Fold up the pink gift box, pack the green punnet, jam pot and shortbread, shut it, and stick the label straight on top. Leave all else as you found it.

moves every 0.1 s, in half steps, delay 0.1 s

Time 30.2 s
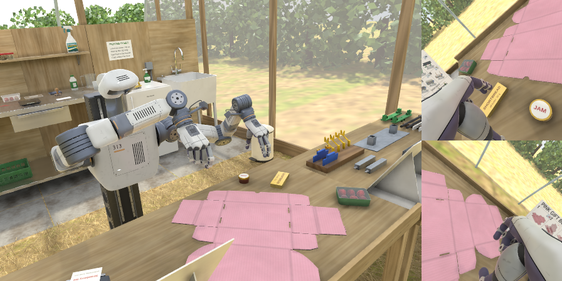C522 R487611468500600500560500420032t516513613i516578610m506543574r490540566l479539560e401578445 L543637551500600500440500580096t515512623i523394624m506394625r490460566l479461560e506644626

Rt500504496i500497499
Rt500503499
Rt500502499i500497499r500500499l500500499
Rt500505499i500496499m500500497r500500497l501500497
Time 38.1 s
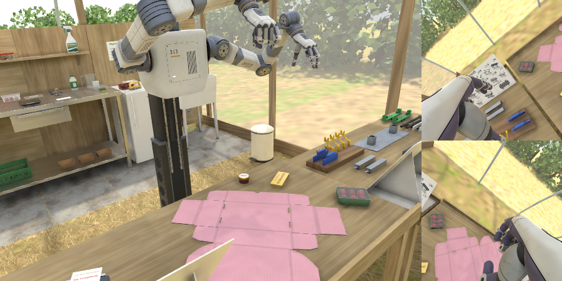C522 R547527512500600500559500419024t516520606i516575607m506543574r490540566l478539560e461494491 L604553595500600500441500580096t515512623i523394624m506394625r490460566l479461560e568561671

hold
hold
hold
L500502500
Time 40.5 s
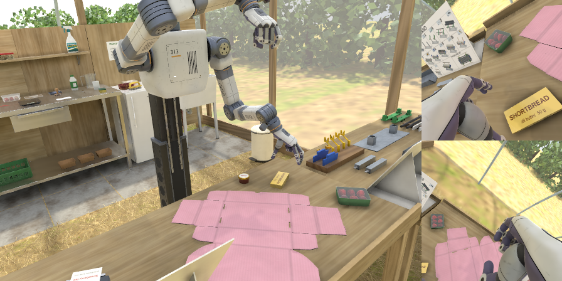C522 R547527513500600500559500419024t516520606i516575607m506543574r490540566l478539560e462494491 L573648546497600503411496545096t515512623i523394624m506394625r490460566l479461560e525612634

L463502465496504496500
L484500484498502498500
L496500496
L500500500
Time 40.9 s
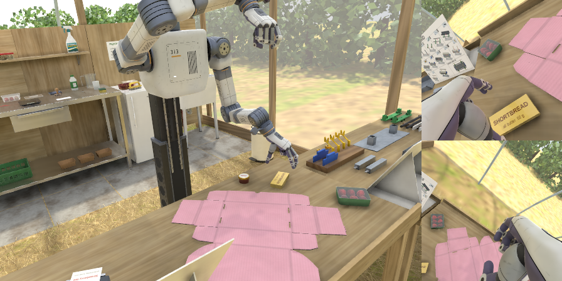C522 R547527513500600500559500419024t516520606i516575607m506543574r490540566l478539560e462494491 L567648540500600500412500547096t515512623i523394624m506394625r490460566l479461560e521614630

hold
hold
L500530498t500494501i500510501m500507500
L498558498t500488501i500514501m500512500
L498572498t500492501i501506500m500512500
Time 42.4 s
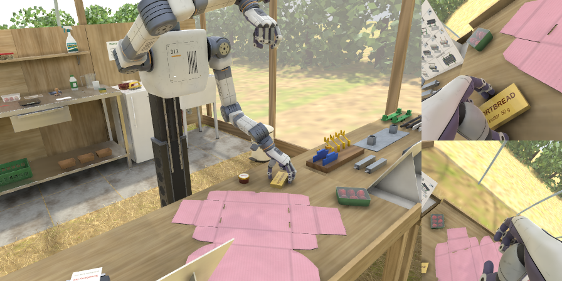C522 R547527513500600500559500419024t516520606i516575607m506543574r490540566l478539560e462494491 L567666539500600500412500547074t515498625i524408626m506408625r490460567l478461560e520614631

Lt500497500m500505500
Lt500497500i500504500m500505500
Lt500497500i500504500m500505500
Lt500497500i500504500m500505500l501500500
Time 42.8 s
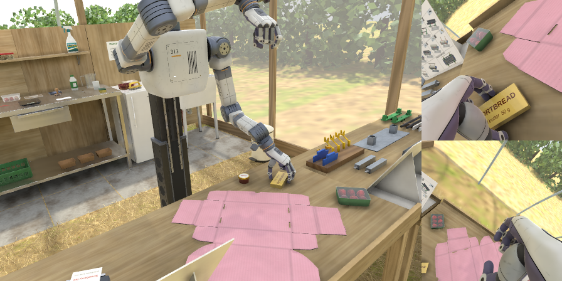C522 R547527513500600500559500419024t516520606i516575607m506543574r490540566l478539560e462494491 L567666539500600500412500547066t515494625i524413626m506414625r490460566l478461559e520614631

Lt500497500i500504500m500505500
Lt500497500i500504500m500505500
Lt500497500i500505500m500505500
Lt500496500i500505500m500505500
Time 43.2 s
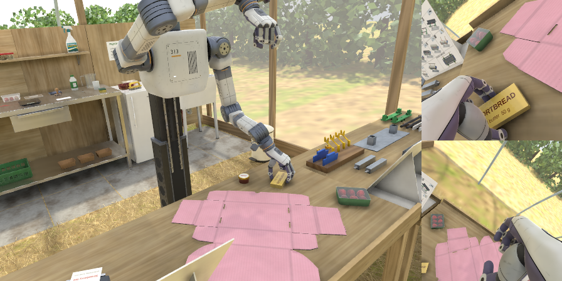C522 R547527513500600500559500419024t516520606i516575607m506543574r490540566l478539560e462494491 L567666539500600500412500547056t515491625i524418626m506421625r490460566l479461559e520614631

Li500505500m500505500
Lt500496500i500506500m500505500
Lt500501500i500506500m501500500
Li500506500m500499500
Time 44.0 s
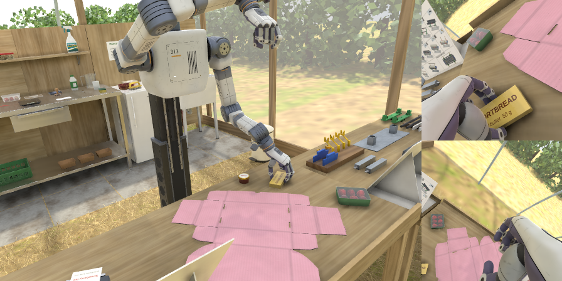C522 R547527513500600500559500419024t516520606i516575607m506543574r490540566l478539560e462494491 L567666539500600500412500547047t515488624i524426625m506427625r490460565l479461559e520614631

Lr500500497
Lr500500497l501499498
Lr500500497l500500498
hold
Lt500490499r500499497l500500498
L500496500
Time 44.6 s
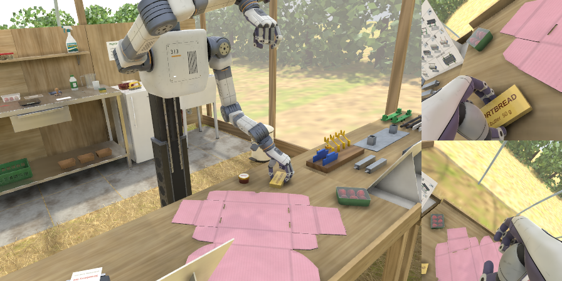C522 R547527513500600500559500419024t516520606i516575607m506543574r490540566l478539560e462494491 L567666539500600500412500547046t515487624i523427625m506427626r490460560l479461554e520614631

L500476500
L502458502500504500500r499499498l500499498
L510464506500518500500
L518484512500532500500
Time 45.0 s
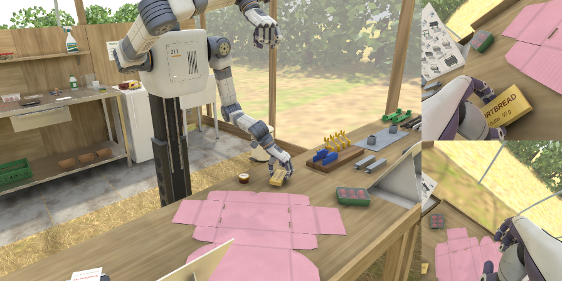C522 R547527513500600500559500419024t516520606i516575607m506543574r490540566l478539560e462494491 L567662539500600500412500548046t515487624i523427625m506427626r490459558l479460552e521613631

L524498515500538500500r500498499l500499499
L524500515500540500500
L524500513500540500500
L524500513500540500500
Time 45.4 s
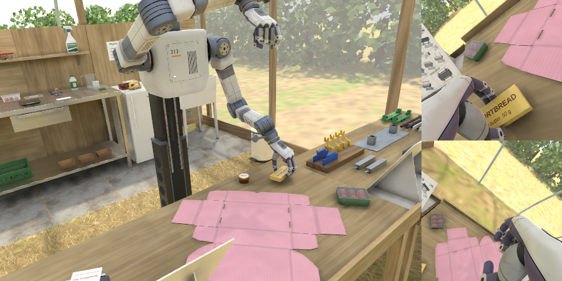C522 R547527513500600500559500419024t516520606i516575607m506543574r490540566l478539560e462494491 L571660542500600500427500568046t515487624i523427625m506427626r490457556l478459551e531610639

L522500513500540502500
L522500515500540502500
L524500513498538500500
L524498513498538500500
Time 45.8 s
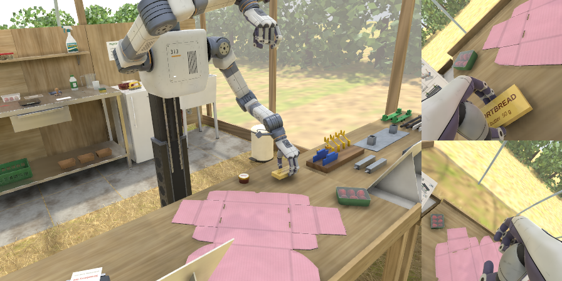C522 R547527513500600500559500419024t516520606i516575607m506543574r490540566l478539560e462494491 L576660544500600501448499586046t515487624i523427625m506427626r490457556l478458551e545602645

L524500515500540500500
L522498515500540502500
L522500513500540502500
L524500513500538500500
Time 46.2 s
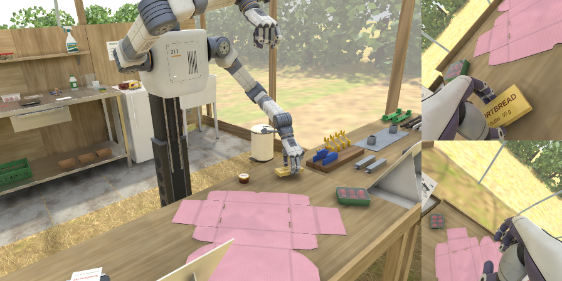C522 R547527513500600500559500419024t516520606i516575607m506543574r490540566l478539560e462494491 L580660547500600500474500597046t515487624i523427625m506427626r490457556l478458551e557592649

L524500513500538500500
L524498515500540500500
L524498515500540502500
L522500515500540502500
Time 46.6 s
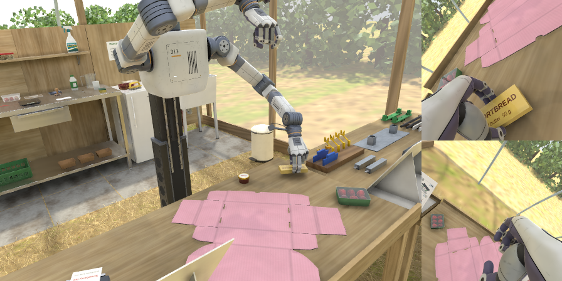C522 R547527513500600500559500419024t516520606i516575607m506543574r490540566l478539560e462494491 L585660550501600500501500600046t515487624i523427625m506427626r490457556l478458551e567584648

L522500513500540500500i500504500m500506498
L522500511500540500500
L522498511500540500500
L522498513500540500500
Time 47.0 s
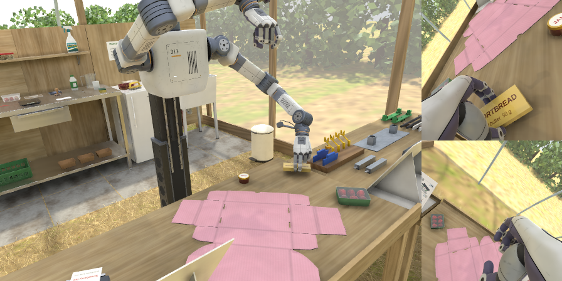C522 R547527513500600500559500419024t516520606i516575607m506543574r490540566l478539560e462494491 L590660553500600501528499596045t515487624i524427626m506427625r490457556l478458551e570582645

L524500513500540500500
L522502513500540500500
L520504511500538500500
L518512512500532500500
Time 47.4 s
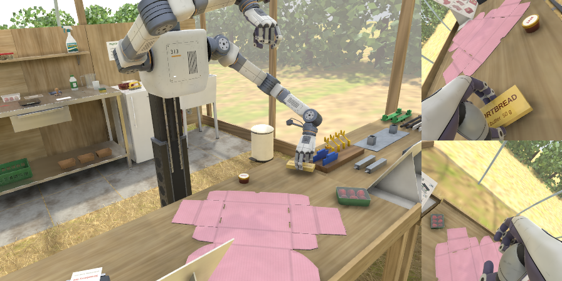C522 R547527513500600500559500419024t516520606i516575607m506543574r490540566l478539560e462494491 L595660556500600500554500584045t515487624i524427626m506427625r490457556l478458551e572582639

L512526508500520500500
L504536504
L500528502
hold
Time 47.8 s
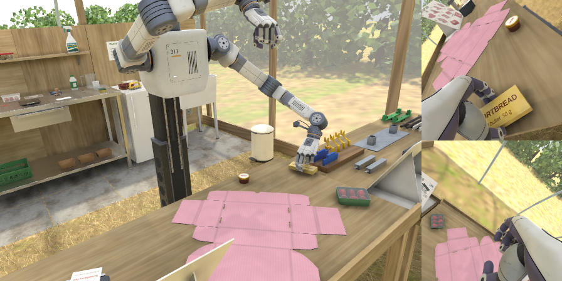C522 R547527513500600500559500419024t516520606i516575607m506543574r490540566l478539560e462494491 L597665558500600500566500575045t515487624i524427626m506427625r490457556l478458551e572584632

hold
hold
Lt500495500i500502500m500503499
Lt500501500i500501500m500501500
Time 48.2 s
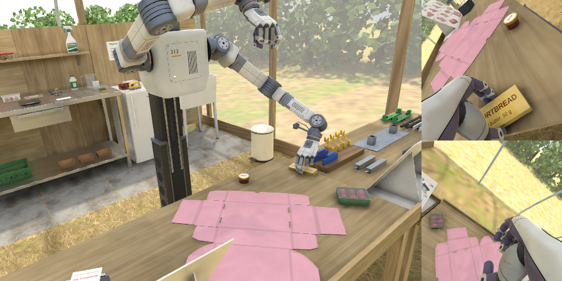C522 R547527513500600500559500419024t516520606i516575607m506543574r490540566l478539560e462494491 L597666558500600500566500575046t515487624i524427626m506427625r490457556l478458551e571585632

Lt500502500i500498500m500498500
Lt500504500i500495500m500496500
Lt500509500i500486500m500486500r500501502l500501501
Lt500510500i500485500m500485500r500503504l501502505
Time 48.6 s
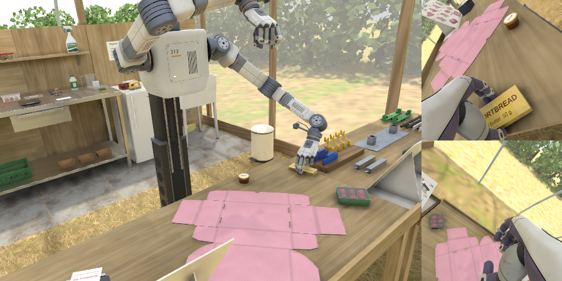C522 R547527513500600500559500419024t516520606i516575607m506543574r490540566l478539560e462494491 L597666558500600500566500575053t515491624i524423626m507424625r490457556l478458551e571585632

Lt500504500r500501505l500501504
Li500496500r500501503l501502504
Lt500498500r500500502l501501504
Lr500500502l501500504
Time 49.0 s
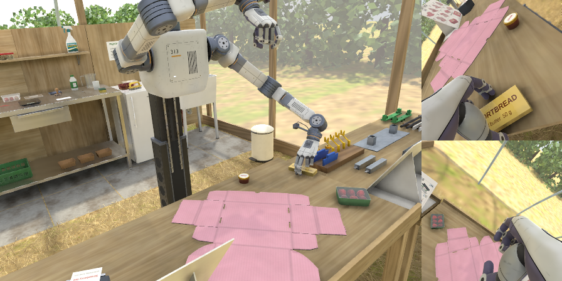C522 R547527513500600500559500419024t516520606i516575607m506543574r490540566l478539560e462494491 L597666558500600500566500575072t515497624i524410626m507410625r490459561l478461556e571585632

Li500501499r500500502
Lr500500502
Lr500500502l500500501
L500496498t500504500i500495500m500496500r500500502
L500478498
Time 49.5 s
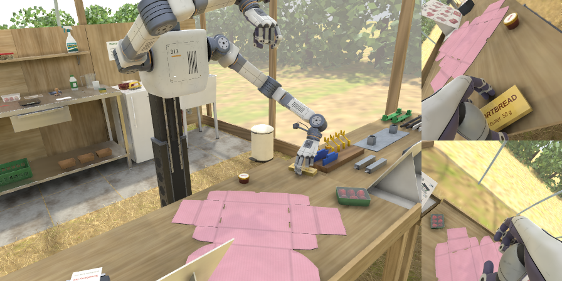C522 R547527513500600500559500419024t516520606i516575607m506543574r490540566l478539560e462494491 L597666558500600500566500575071t515497624i524411625m507410625r490459564l479461559e571585632

L500456500r500501501
L500434502r500501501e521466531
L494424500500498500500
L464444493502486500500
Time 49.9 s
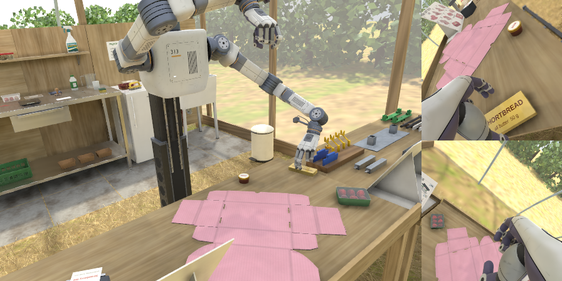C522 R547527513500600500559500420024t516520606i516575607m506543574r490540566l478539560e462494491 L597656557501600500566500575079t515500624i524406625m507406625r490460566l479461560e573581635

L426476484502472500500
L401494481502464502500
L399494481502462500500
L399494481502462500500
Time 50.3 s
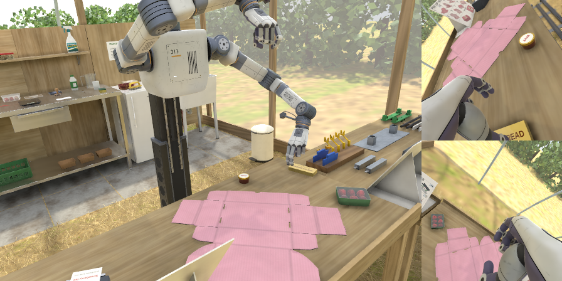C522 R547527513500600500559500420024t516520606i516575607m506543574r490540566l478539560e462494491 L583651554501600502550498586079t515500624i524406625m507406625r490460566l479461560e573577645

L399494479500462500500
L401496479500462502500
L399496479502462502500
L399496479502462500500
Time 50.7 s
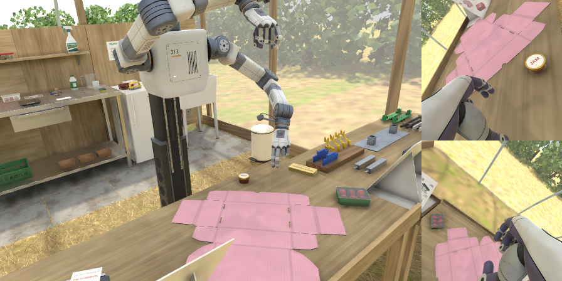C522 R547527513500600500559500419024t516520606i516575607m506543574r490540566l478539560e462494491 L563650550500600503527497596079t515500624i524406625m507406625r490460566l479461560e570578650

L401494479502462498500
L403494481502462498500
L401496481502460500500
L403496479502460500500
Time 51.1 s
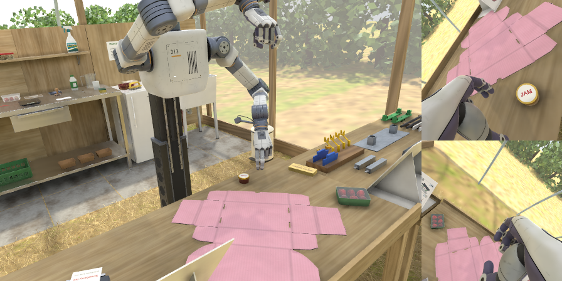C522 R547527513500600500559500419024t516520606i516575607m506543574r490540566l478539560e462494491 L542649546500600504501496600079t515501624i524406625m507406625r490460566l479461560e559590650

L409496480502464498500
L442496488502478498500
hold
L500500500500498500500
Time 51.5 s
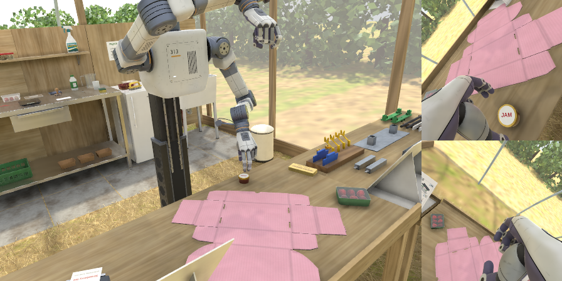C522 R547527513500600500559500419024t516520606i516575607m506543574r490540566l478539560e462494491 L527648543499600505480495598079t515501624i524406625m507406625r490460566l479461560e542604645

hold
hold
L500530498
L498558498
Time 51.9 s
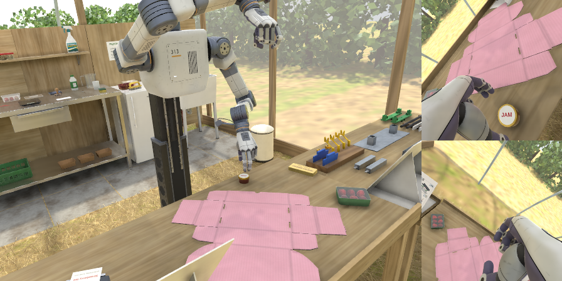C522 R547527513500600500559500420024t516520606i516575607m506543574r490540566l478539560e462494491 L528648543499600505479495598079t515501624i524406625m507406625r490460566l479461560e541604645

L498572502
L500562502
L502552500
L500540500
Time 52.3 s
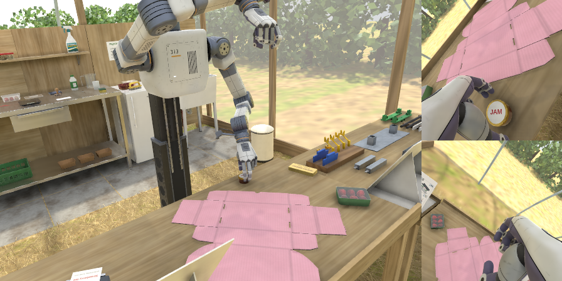C522 R547527513500600500559500419024t516520606i516575607m506543574r490540566l478539560e462494491 L527661543499600505480495598079t515501624i524406625m507406625r490460566l479461560e539605646

L500522500
L500508500
hold
L500500500
hold
Lt500495500i500505500m500505500
hold
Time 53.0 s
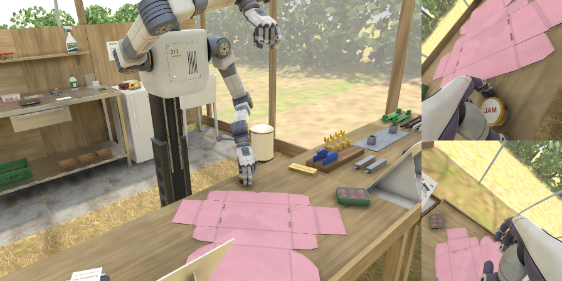C522 R547527513500600500559500419024t516520606i516575607m506543574r490540566l478539560e462494491 L527665543499600505480495598079t515501624i524406625m507406625r490460566l479461560e537606645

Li500505500m500505500
Lt500496500i500505500m500505500
Lt500496500i500506500m500505500
Lt500496500i500505500m500505500
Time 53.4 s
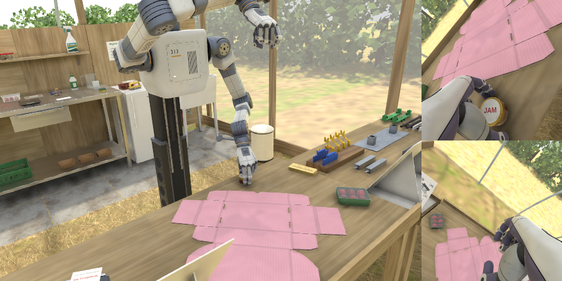C522 R547527513500600500559500419024t516520606i516575607m506543574r490540566l478539560e462494491 L527665543499600505480495598068t515495624i524412625m507413625r490460566l479461560e537606645

Lt500496500i500505500m500505500
Lt500496500i500505500m500505500
Lt500496500i500505500m500505500
Lt500496500i500505500m500505500
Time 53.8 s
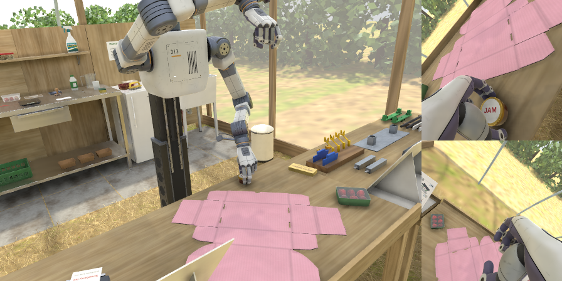C522 R547527513500600500559500419024t516520606i516575607m506543574r490540566l478539560e462494491 L527665543499600505480495598056t515490624i524419625m507419625r490460566l479461560e537606645

Lt500496500i500505500m500505500
Lt500496500i500505500m500505500
Lt500496500i500505500m500505500
Lt500495500i500505500m500506500
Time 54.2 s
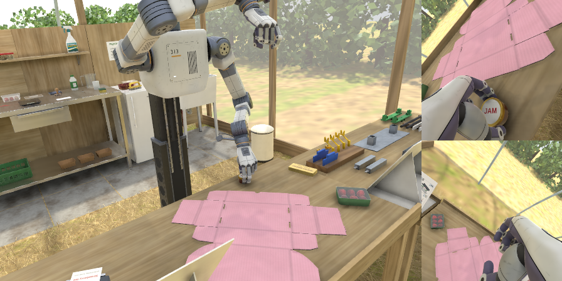C522 R547527513500600500559500419024t516520606i516575607m506543574r490540566l478539560e462494491 L527665543499600505480495598045t515486624i524426625m506425626r490460566l479461560e537606645

Lt500499500i499500500m500501500
Lt500495500i500501500m500502499r500500499l500500499
Lt501490498i500503499m500503498r500500497l500500497
Li500504499l501500497
Lt500490499i499506499m500506499r500500497
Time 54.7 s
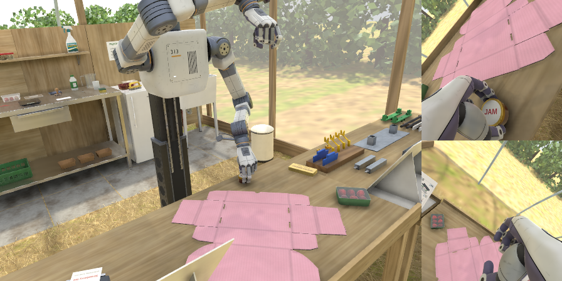C522 R547527513500600500559500419024t516520606i516575607m506543574r490540566l478539560e462494491 L527665543499600505480495598042t515484625i524427625m507427625r490460565l478461558e537606645

Lt500492499r500500497l501499498
Ll501499498
Lt500491499i500505499r500500497l500500498
Ll500500498
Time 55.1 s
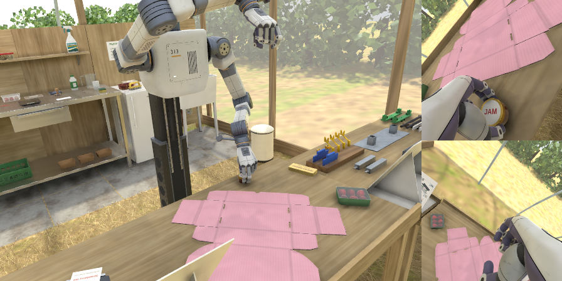C522 R547527513500600500559500419024t516520606i516575607m506543574r490540566l478539560e462494491 L527665543499600505480495598041t515484624i524428625m507428626r490460561l479460555e537606645

L500496500r500499497l500500498
L500476500
L504454500t501490499l500499498
L524448495
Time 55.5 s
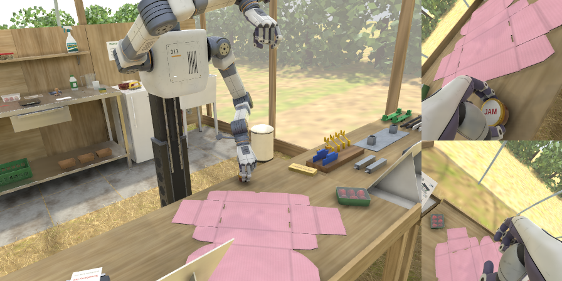C522 R547527513500600500559500419024t516520606i516575607m506543574r490540566l478539560e462494491 L527662543499600505480495598041t515484624i524429625m507428626r490459558l479460553e538605646

L548458491500498500500r499499499
L576476484500496500500
L590492482500494500500
L602498481500494500500r500499499l500499499
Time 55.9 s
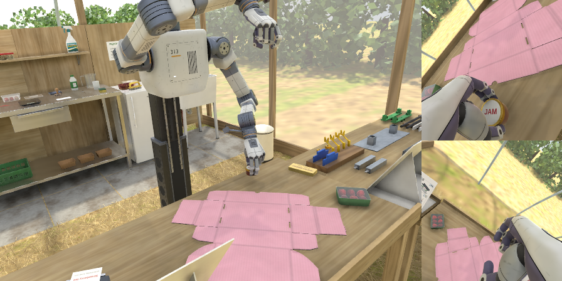C522 R547527513500600500559500419024t516520606i516575607m506543574r490540566l478539560e462494491 L538655541499600505478495597041t515484624i524428625m507428626r490458557l478459552e544603645

L600500481500494500500
L602500481500494500500
L598500481500494500500
L600498481500494500500
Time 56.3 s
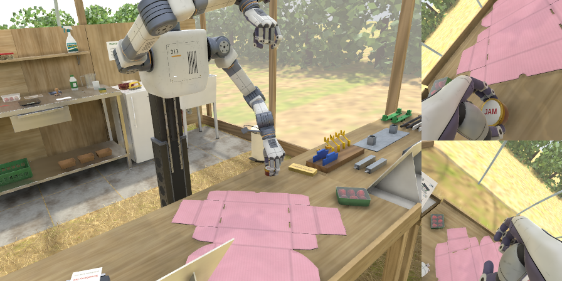C522 R547527513500600500559500419024t516520606i516575607m506543574r490540566l478539560e462494491 L559655537498600505474495596041t515484624i524428625m507428626r490458556l478458551e553599641

L600500481500494500500
L600500481500494500500
L600500483500494498500
L598498481500494498500
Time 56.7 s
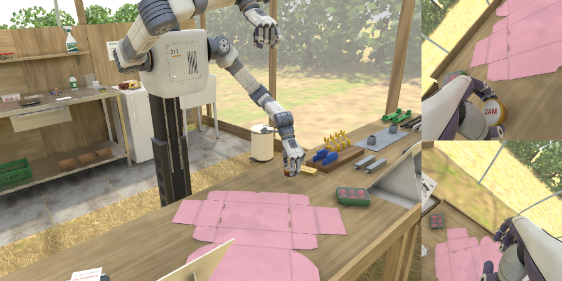C522 R547527513500600500559500419024t516520606i516575607m506543574r490540566l478539560e462494491 L579655534498600505470494595041t515484624i524428625m507428626r490458556l478458551e560595636

L600498481
L600498481498494500500
L598500481500494500500
L598500481500494500500
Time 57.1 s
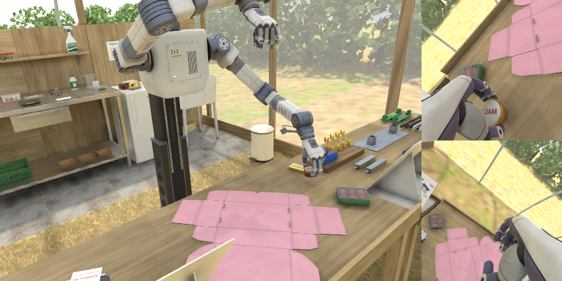C522 R547527513500600500559500419024t516520606i516575607m506543574r490540566l478539560e462494491 L599655530498600505466495594041t515484624i524428625m507428626r490458556l478458551e565592628

L594502481500494498500
L568520488
L538540493
L514548498
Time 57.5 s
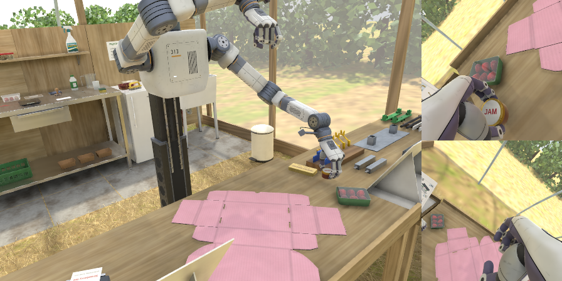C522 R547527513500600500559500419024t516520606i516575607m506543574r490540566l478539560e462494491 L615658527498600505463494593041t515484624i524428625m507428626r490458556l478458551e569589617

L504542500
L500526500
hold
hold
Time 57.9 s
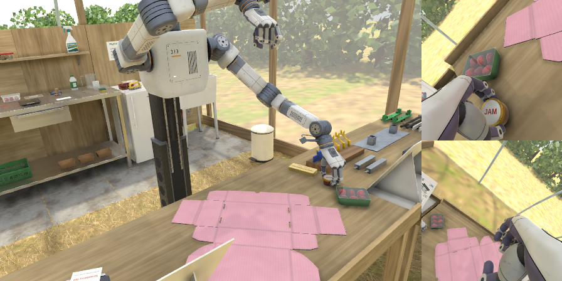C522 R547527513500600500559500419024t516520606i516575607m506543574r490540566l478539560e462494491 L616665527498600505463495593041t515484624i524428625m507428626r490458556l478458551e567590612

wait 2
Lt501495500i499502500m500503499
Lt500499500i500501500m500501500
Lt500502500i500498500m500498500
Lt500504500i500496500m500496500
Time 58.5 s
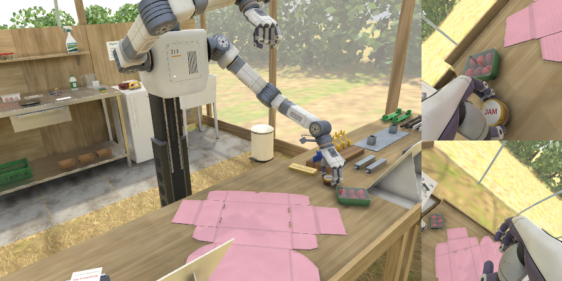C522 R547527513500600500559500419024t516520606i516575607m506543574r490540566l478539560e462494491 L616665527498600505463495593042t515485624i524428625m507428626r490458556l478458551e567590612

Lt500510500i500487500m500486500r500501502l500501501
Lt500516500i500482500m500481500r500503503l501503503
Lt500509500m500486499r500501506l500501504
Lr500501504l500501503
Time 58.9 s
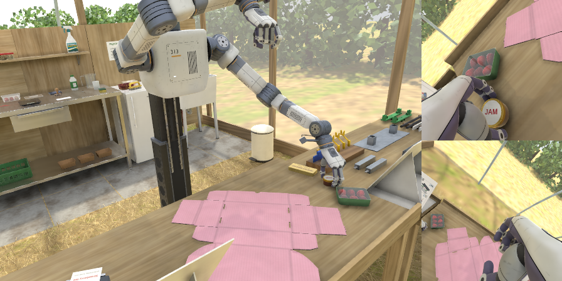C522 R547527513500600500559500419024t516520606i516575607m506543574r490540566l478539560e462494491 L616665527498600505463495593065t515495625i524415626m507415626r490459558l478459552e567590612

Lr500500503l501501505
Lr500500502
Lr500500502l501500504
Lr500500502l500500502
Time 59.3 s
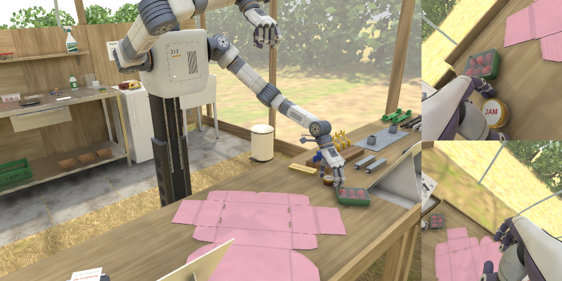C522 R547527513500600500559500419024t516520606i516575607m506543574r490540566l478539560e462494491 L616665527498600505463495593075t515498624i524408625m507408625r490460563l479461558e567590612

Lr500500502
Lr500500502
hold
L500498500
L500478500
L500454500
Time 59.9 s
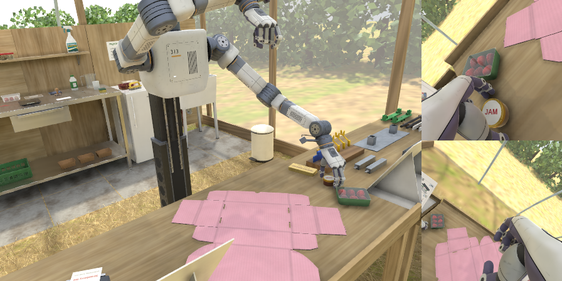C522 R547527513500600500559500419024t516520606i516575607m506543574r490540566l478539560e462494491 L616665527498600505463495593075t515498624i524408625m507408625r490460566l479461560e567590612

L498430498
L490424490
L467442463
L442470432502500502500
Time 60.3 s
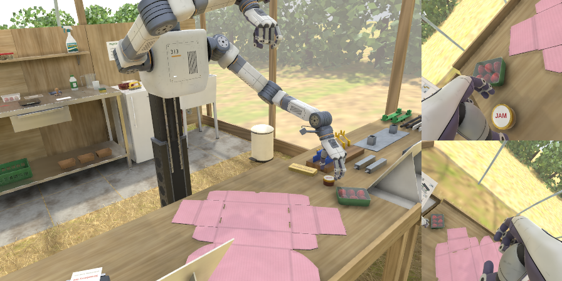C522 R547527513500600500559500420024t516520606i516575607m506543574r490540566l478539560e462494491 L616653526499600505463495593075t515498624i524408625m507408625r490460566l479461560e570588617

L426488414
L426490410
L426490412502500500500
L428488414502500502500
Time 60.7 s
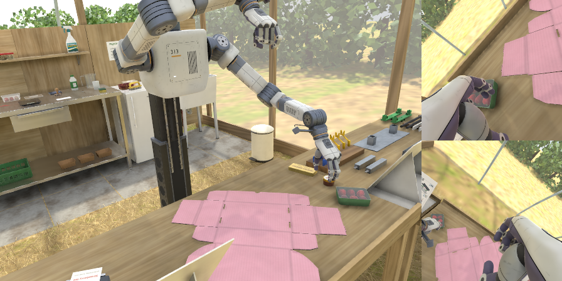C522 R547527513500600500559500419024t516520606i516575607m506543574r490540566l478539560e462494491 L603649511498600506463494593075t515498624i524408625m507408625r490460566l479461560e567590607

L426488414
L426490416502500500500
L426490412502500500500
L430490418
